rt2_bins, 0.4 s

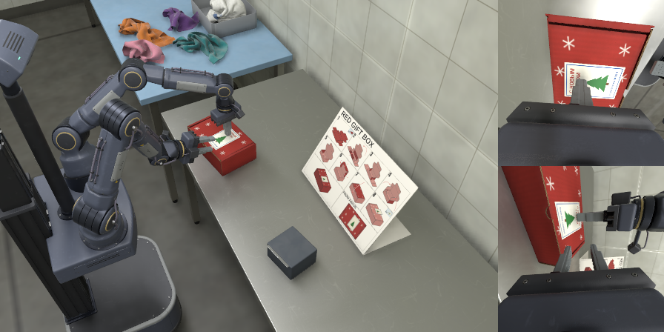R 513 -21 916, 92 17 -36, 35 7 93, 36. L 611 46 880, 0 0 -100, -98 -17 0, 0. Base. Camera 139 -1249 2127, 27 63 -72, 90 -43 -3

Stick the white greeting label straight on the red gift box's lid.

0 148 80 143 119 173 126 146 119 126 120 128 128 128 255 128 128 128
